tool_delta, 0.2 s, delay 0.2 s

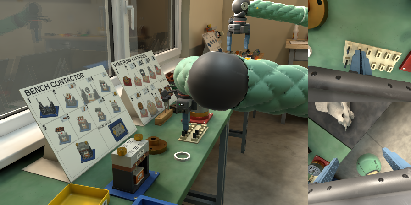R 437 193 1558, 0 100 -1, 87 0 49, 110. L 118 431 1049, 0 100 0, 40 0 92, 3. Camera 474, 0 30 95, 100 1 0

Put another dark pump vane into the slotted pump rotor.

R500500500500500500500 L500502476500500500497
